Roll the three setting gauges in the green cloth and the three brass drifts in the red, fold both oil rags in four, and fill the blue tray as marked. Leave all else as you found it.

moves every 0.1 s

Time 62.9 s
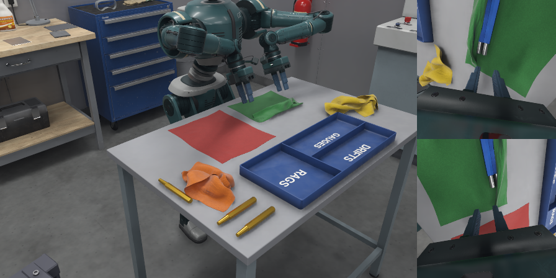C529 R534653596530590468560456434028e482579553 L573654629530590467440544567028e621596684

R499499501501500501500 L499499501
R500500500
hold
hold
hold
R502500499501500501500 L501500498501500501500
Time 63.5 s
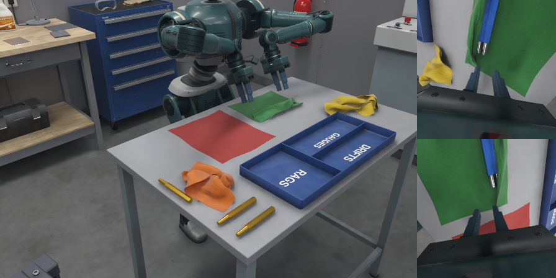C529 R534653596530590469561457433028e482579553 L573654630529590468440544567028e621596684

R505500496 L503499496502500502500
R509500493503500503500 L507498492503500503500
R512501490505500504500 L509498490505500504500
R513501489506500505500e495502499 L510499488506499506500e501493504
R512502489506500506500e498498500 L510500487507499507500
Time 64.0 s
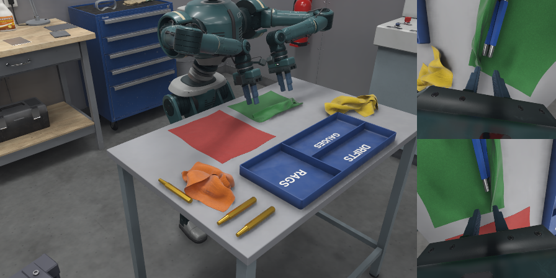C529 R539653592523594475563466431028e480579552 L577654625523594475436533569028e622594686

R510504490506500506500 L510502488507500507500
R509506492506500505500 L509504490507500507500
R506509493505500505500 L507508491507500506500
R505511494505500504500 L506510493507500506500
R503512496504500504500 L504511495506500505500
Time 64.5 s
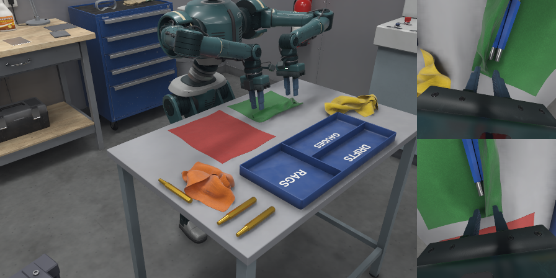C529 R543657588514598485566479428028e480581552 L581657620511599488433516573028e622595685

R503511497503500503500 L503510497504500504500
R502509498502500502500 L502510497503500502500
R502507498502500501500 L502509498502500502500
R501506499502500501500 L501508499
R501505499 L501506500501500501500
